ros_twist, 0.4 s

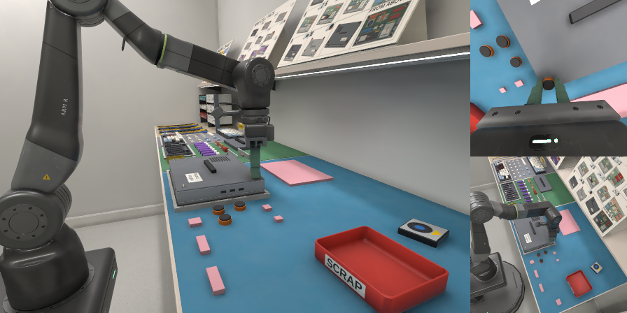R 536 -12 64, 0 0 -100, 29 96 0, 24. Base. Camera 322 -582 256, 27 93 -24, 96 -29 -3

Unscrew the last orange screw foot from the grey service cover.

twist: {linear: {x: 0.000, y: 0.000, z: 0.000}, angular: {x: 0.00, y: -0.01, z: 2.24}}
gripper: {position: 0.020}
cmd_vel: {linear: {x: 0.000, y: 0.000}, angular: {z: 0.000}}
